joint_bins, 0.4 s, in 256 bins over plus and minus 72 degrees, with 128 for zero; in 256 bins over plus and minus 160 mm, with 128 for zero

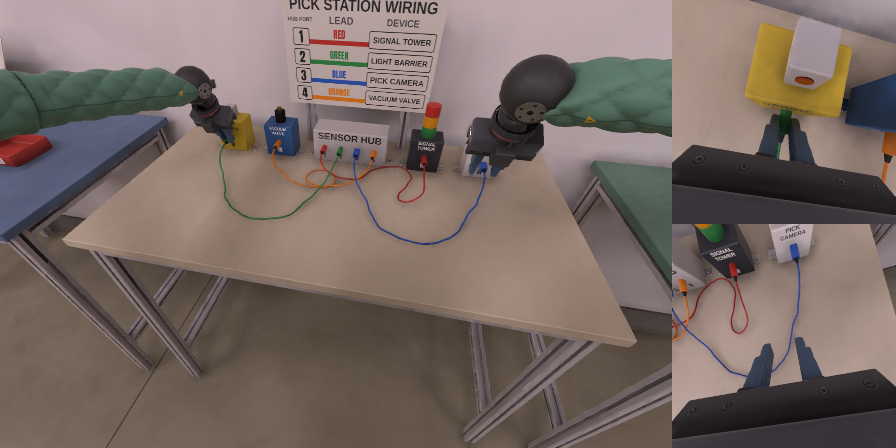R joints 118 69 -114 132 -108 81 -98, 651 -353 1034, 42 -14 -90, -31 -95 0, 32. L joints 97 35 -109 71 -89 53 -159, 1055 252 917, 41 -13 -90, -29 -96 0, 14. Torso joints 620. Camera 145 -9 1383, 72 -6 -69, -9 -100 0

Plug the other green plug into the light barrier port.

128 128 128 128 128 128 128 73 128 128 128 128 128 129 128 75 128
